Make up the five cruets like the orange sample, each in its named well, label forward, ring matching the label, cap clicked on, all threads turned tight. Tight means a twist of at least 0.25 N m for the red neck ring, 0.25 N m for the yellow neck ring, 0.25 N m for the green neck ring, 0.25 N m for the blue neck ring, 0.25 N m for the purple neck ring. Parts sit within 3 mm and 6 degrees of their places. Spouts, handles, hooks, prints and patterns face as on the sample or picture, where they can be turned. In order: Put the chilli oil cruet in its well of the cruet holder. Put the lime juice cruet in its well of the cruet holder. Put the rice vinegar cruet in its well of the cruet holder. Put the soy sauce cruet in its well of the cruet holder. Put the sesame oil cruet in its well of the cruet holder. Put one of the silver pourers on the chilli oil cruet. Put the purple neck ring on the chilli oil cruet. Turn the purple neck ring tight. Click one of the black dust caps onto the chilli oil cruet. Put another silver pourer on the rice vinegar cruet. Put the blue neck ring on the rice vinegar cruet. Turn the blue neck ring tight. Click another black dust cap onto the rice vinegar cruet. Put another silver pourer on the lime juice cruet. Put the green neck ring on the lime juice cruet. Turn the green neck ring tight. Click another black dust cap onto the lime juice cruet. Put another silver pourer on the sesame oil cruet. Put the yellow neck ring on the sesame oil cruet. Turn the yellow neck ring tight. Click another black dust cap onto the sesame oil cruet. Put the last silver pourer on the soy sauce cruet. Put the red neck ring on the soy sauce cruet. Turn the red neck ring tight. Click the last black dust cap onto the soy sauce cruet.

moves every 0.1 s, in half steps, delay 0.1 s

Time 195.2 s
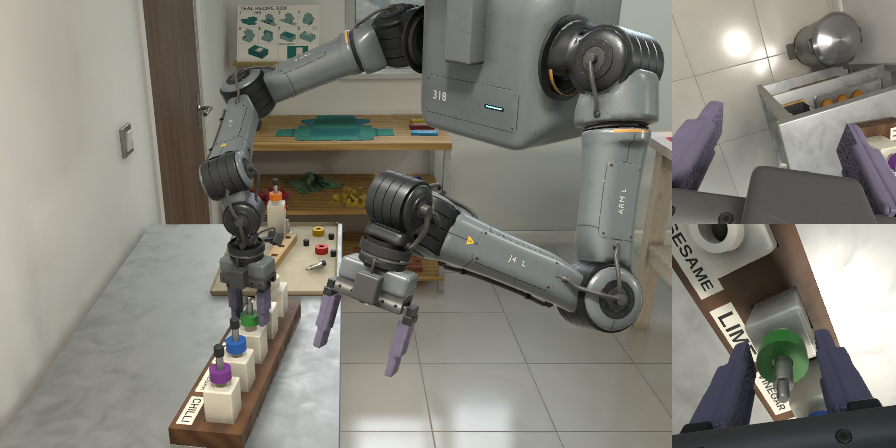C521 R456666550500600500596500471048e452570618 L505627453473594480411483541094e594617479

R500500500500398500500
R502500501500398500500
R500500500500400500500e493478489
R500500500500400500500
R500498500500398500500
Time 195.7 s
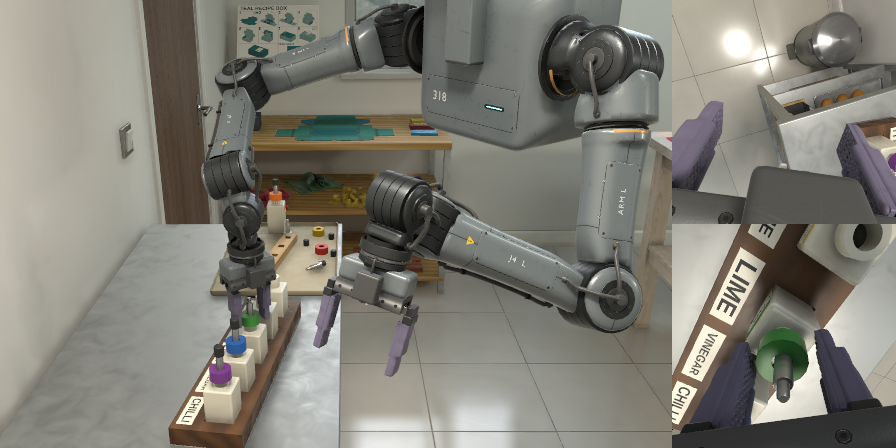C521 R456666550500600500578500563048e450564615 L505627453473594480411483541094e594617479

R500500500500398500500
R500500500500400500500
R500500500500400500500e494476486
R500500500500398500500
R498500499500398500500
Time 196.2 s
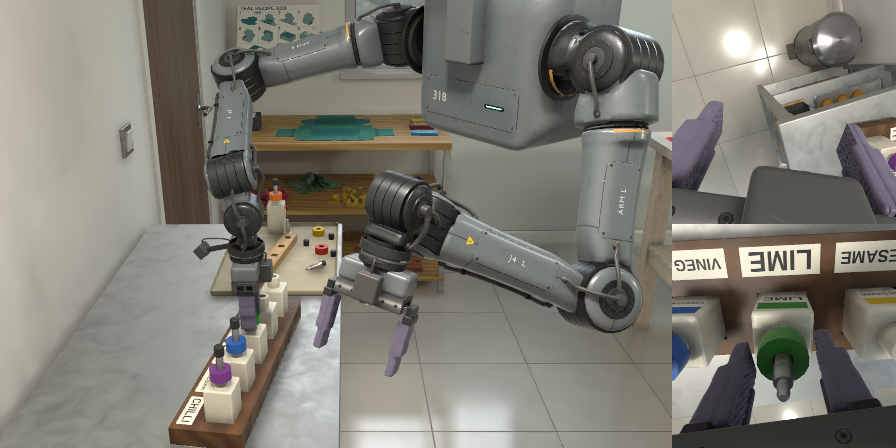C521 R456666550500600500491500600048e449559612 L505627453473594480411483541094e594617479

R500500500500400500500
R500500500500400500500
R500500500500400500500e496474486
R500500500500400500500
R500498500500398500500
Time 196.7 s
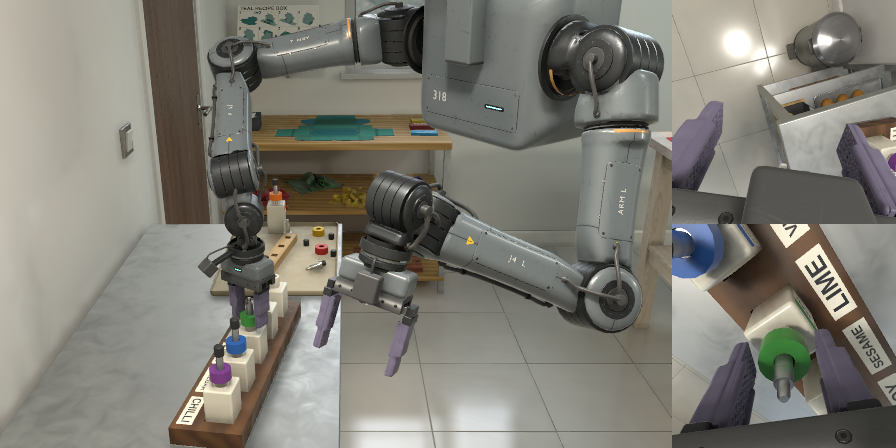C521 R456666550500600500413499549048e448553609 L505627453473594480411483541094e594617479

R500500500500398500500
R500500500500402500500e499492496
R500500500500414500500
R500500500500432500500e500498500
R501498498500462500500
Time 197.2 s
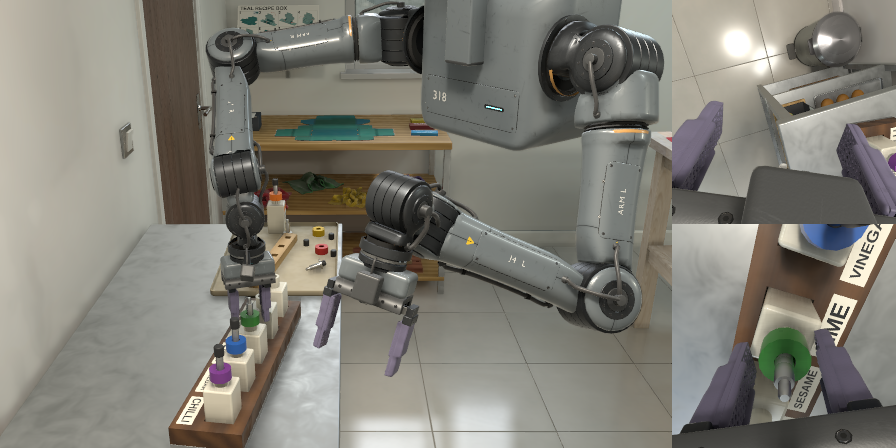C521 R456666550499600500407499463048e447549606 L505627453473594480411483541094e594617479

R500500500500488500500
hold
R500500500500500500460
R500500500500500500460
R500500500500500500460
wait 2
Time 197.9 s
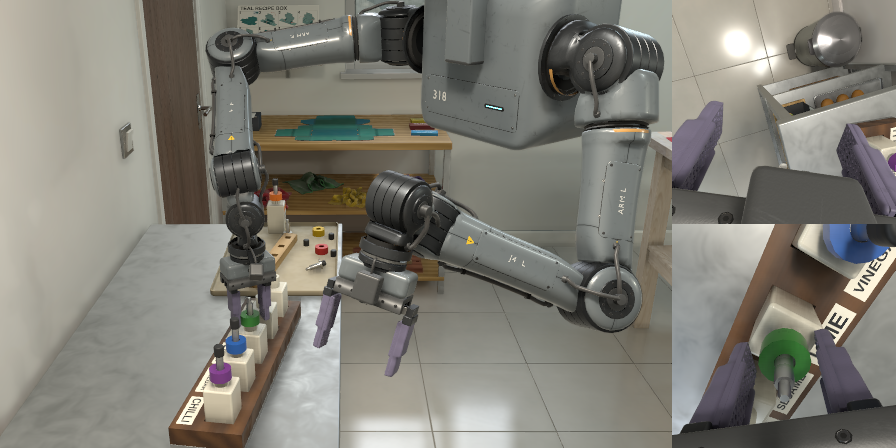C521 R456666550499600500412499452048e447549606 L505627453473594480411483541094e594617479

R500500500501500498464
hold
R502500501500500500500
hold
hold
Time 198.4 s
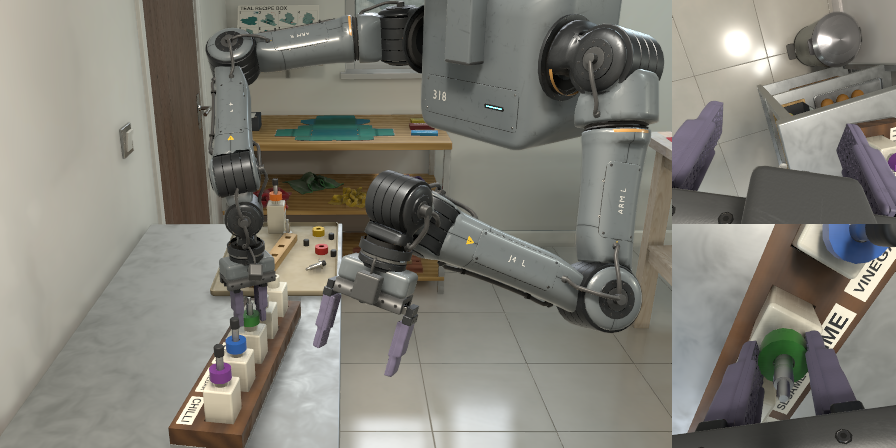C521 R456666550499600500412499452035e448549606 L505627453473594480411483541094e594617479

hold
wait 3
R500502500500516500500
R500506500500538500500
R500506500500564500500
R502506501500588500500
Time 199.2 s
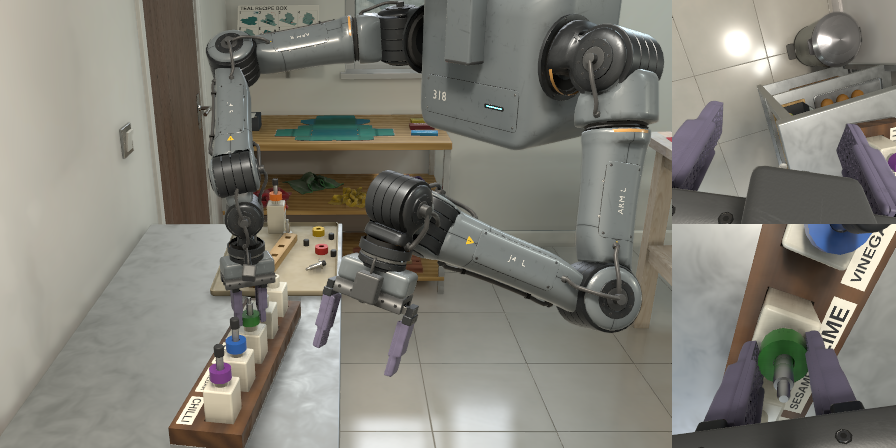C521 R456666550499600500404500471035e448550606 L505627453473594480411483541094e594617479

R502506501500598500500
R502506501500600500500
R502506501500600500500
R502504501500602500500
R502504501500602500500e504520514
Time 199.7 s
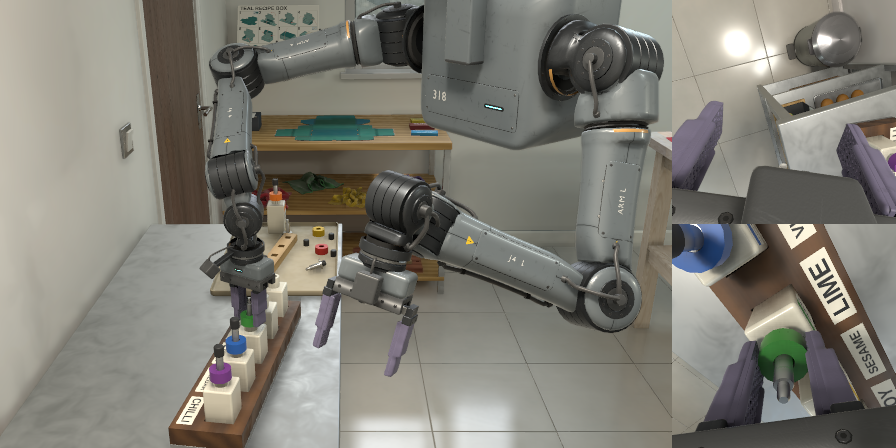C521 R456666550500600501419499559035e449557611 L505627453473594480411483541094e594617479

R502504501500600500500
R502504501500600500500
R502504501500600500500
R502504501500600500500e506520508
R502504501500600500500
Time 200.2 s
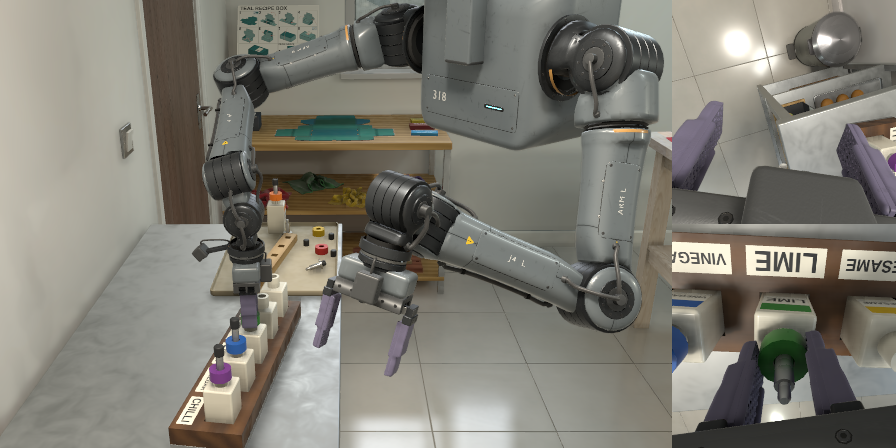C521 R456666550500600501502499600035e450563614 L505627453473594480411483541094e594617479

R502504501500600500500
R500504500500600500500e506516508
R500504500501602498500
R502504501500602500500
R502502501500600500500
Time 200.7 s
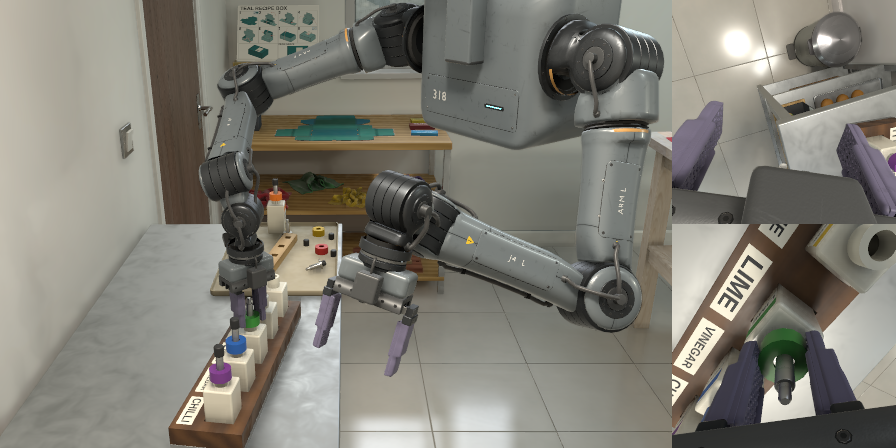C521 R456666550500600500583499555035e452567616 L505627453473594480411483541094e594617479

R502502501500600500500
R500502500500600500500e505514506
R500502500501598498500
R500502500501598498500e505510504
R502502501500596500500e499496502
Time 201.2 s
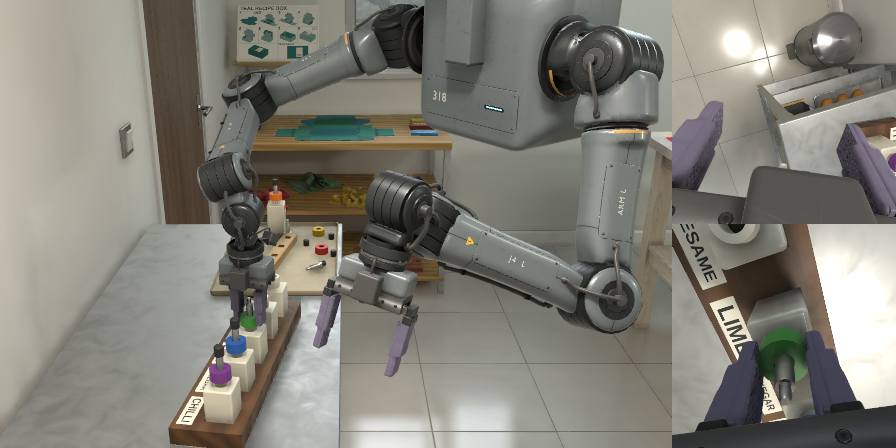C521 R456667550500600500593500464035e453572618 L505627453473594480411483541094e594617479

R502502501500586500500
R500502500500568500513
R500502500500538500500
hold
R500502500500502500500
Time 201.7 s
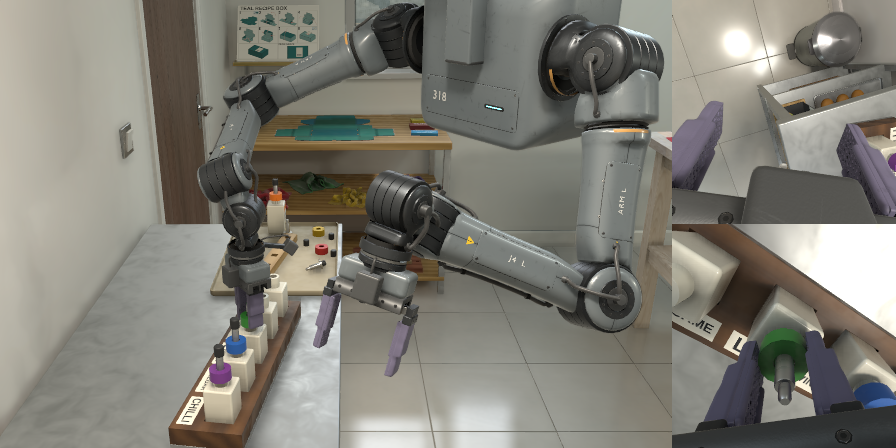C521 R456667550500600500556500417035e454573619 L505627453473594480411483541094e594617479

hold
hold
R500498500500496500500
R500498500500484500500
R500498500500464500500
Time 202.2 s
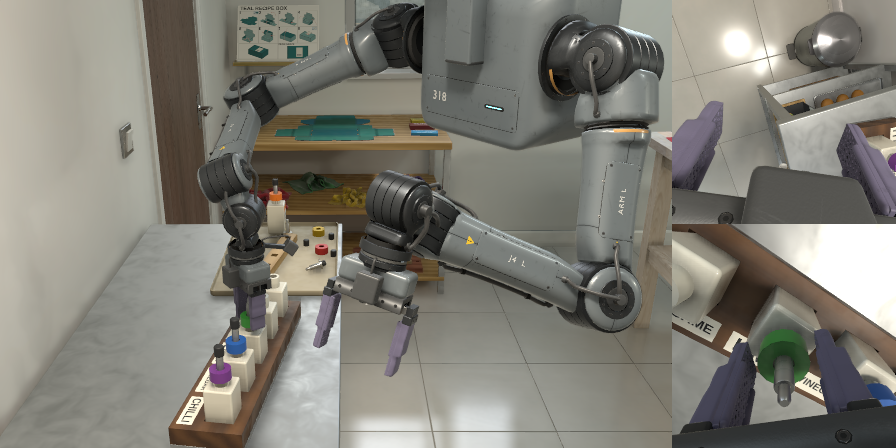C521 R456667550500600500558500419048e454573619 L505627453473594480411483541094e594617479

R500498500500434500500e493484496
R500500500500410500500
R500500500500400500500
R500500500501398498500
R500500500500396500500e491478489
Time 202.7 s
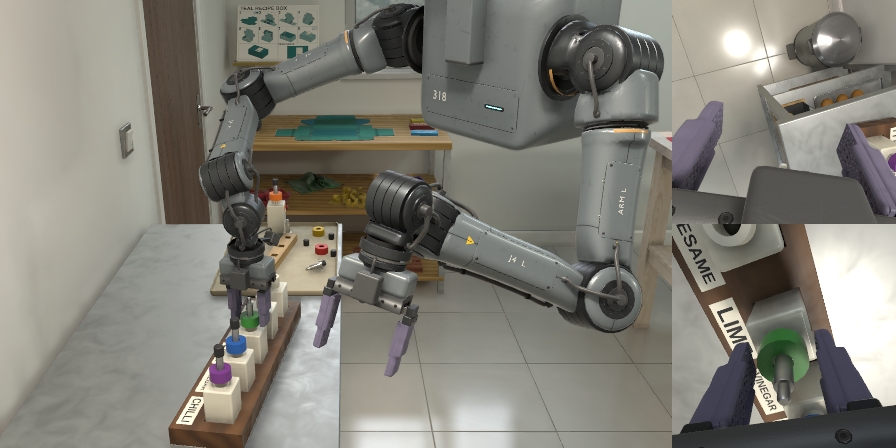C521 R456667550500600500598500480048e452570618 L505627453473594480411483541094e594617479

R500500500500396500500
R500500500500398500500
R500500500500398500500
R502500501500396500500
R500498500500396500500e493476487
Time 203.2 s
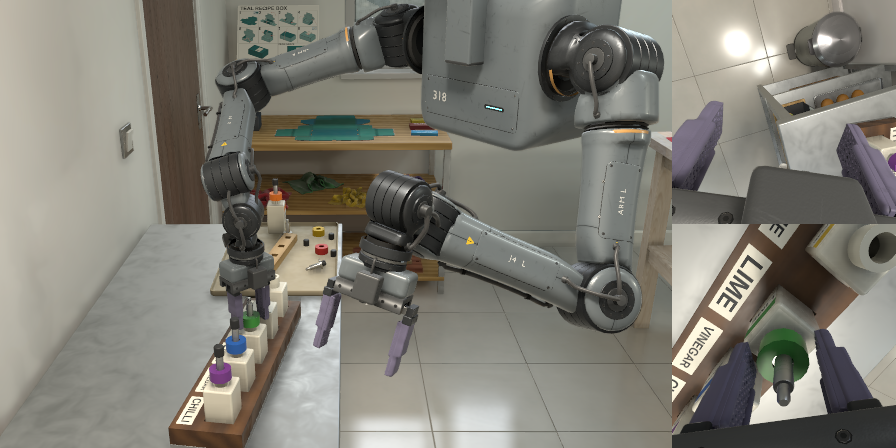C521 R456667550500600500570500572048e451565615 L505627453473594480411483541094e594617479

R500500500500398500500
R498500499500398500500
R500500500500398500500
R500500500500396500500e494476486
R500500500500398500500
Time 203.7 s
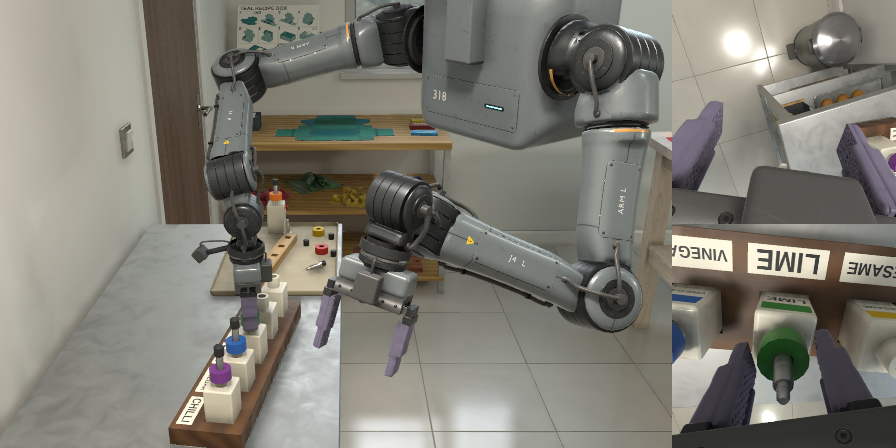C521 R456667550500600501478499598048e449559612 L505627453473594480411483541094e594617479

R500500500500398500500
R500500500500398500500
R500500500500396500500
R501498498500396500500e497472484
R501500498500398500500
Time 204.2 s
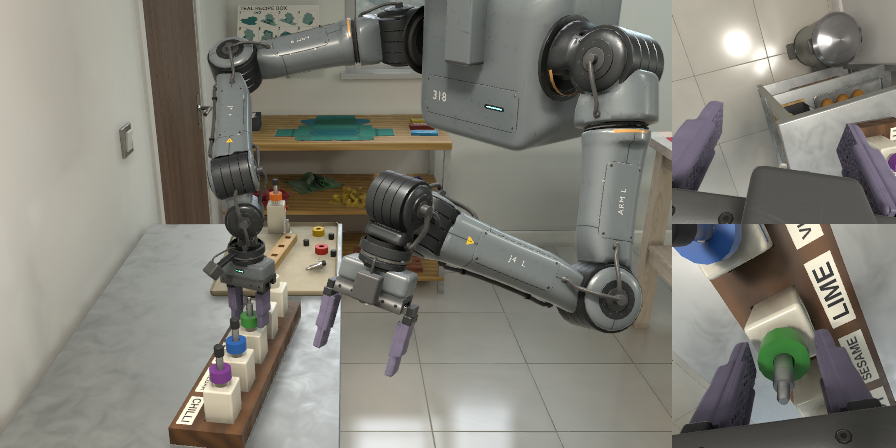C521 R456667550499600500406499535048e448553608 L505627453473594480411483541094e594617479

R500500500500398500500e499490497
R499500502501400498500
R499500502501412498500e500500500
R499500497500430500500e501508504
R500502500500460500500
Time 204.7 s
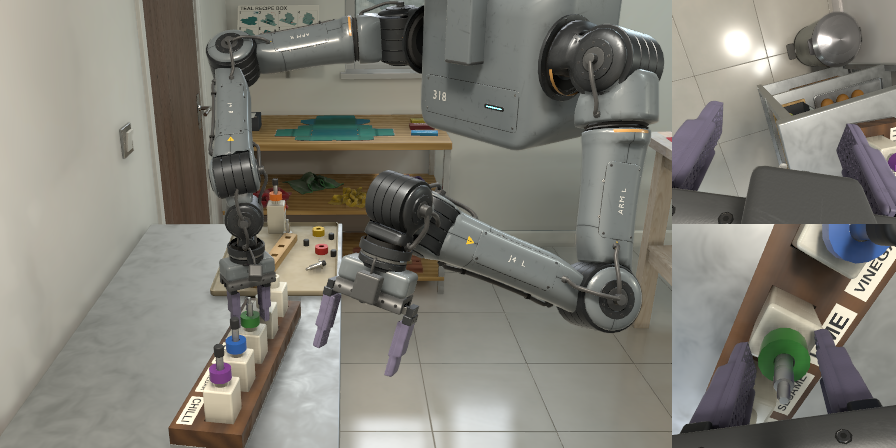C521 R456666550500600500415500448048e448550606 L505627452473594480411483541094e594617479

hold
R500498500500498500500
R500498500500500500460
R500500500500500500460
R500500500500500500460
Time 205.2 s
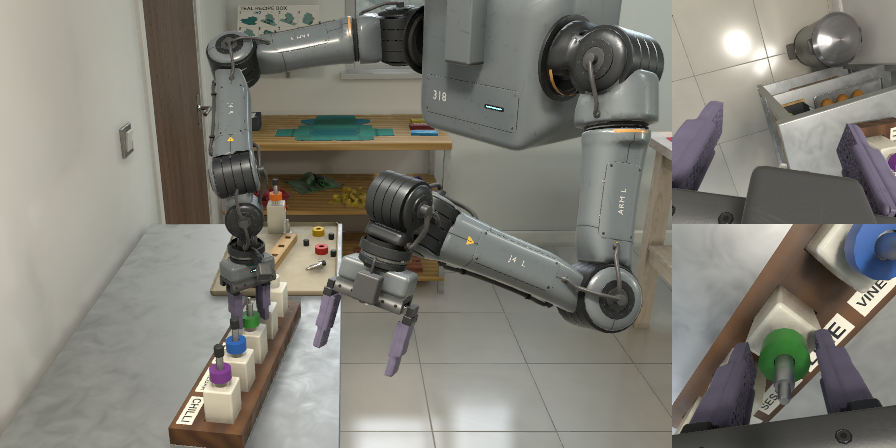C521 R456666550500600500422500438048e448550607 L505627453473594480411483541094e594617479

R500500500500500500460
R500500500500500500464
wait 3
R500504500500518500500
R500506500500538500500
R502506501500566500500
